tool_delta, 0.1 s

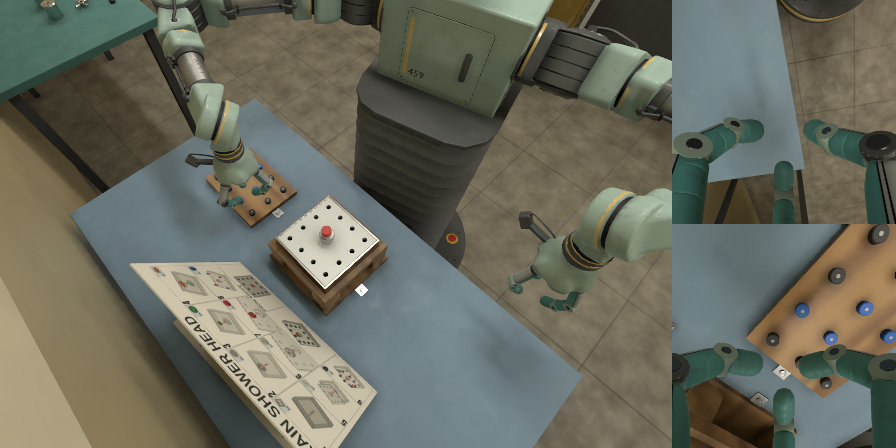R -218 732 482, 0 100 0, 55 0 83, 31, tips 0 -27 133, 19 11 133, -18 11 133. L 353 648 221, 0 100 0, 46 0 89, 39, tips 0 27 146, 24 -14 147, -24 -14 147. Base. Camera 818, -1 88 48, 100 1 0

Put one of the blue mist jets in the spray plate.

R533501524500500508496t500505500i499500500m501500500 L500500501500500500501t500500500i500500500m500499500 B500500500
